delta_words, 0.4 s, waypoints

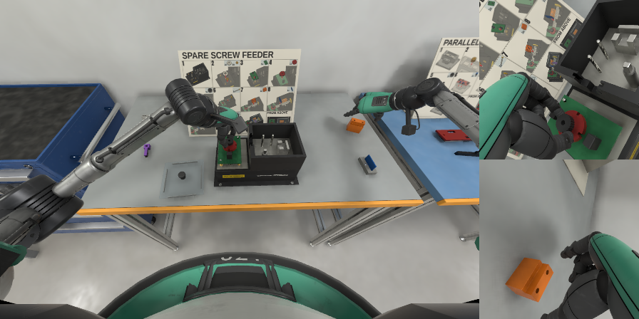R 477 444 538, 32 82 47, -91 12 40, 63, tips 15 -7 124, 15 100 126, 6 43 74, -10 40 66, -21 39 59. L -33 383 356, 0 100 2, -48 1 -88, 10, tips 15 -29 124, 16 -63 126, 6 -44 65, -10 -42 59, -21 -41 53. Base. Head 0 52. Camera 1414, 0 80 60, 100 0 0

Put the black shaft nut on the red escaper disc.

R right 0t500500500i500499500m500500500r500500500l500500500 L down 1 open 7t501505500i499495500m500500505r500501504l501500504
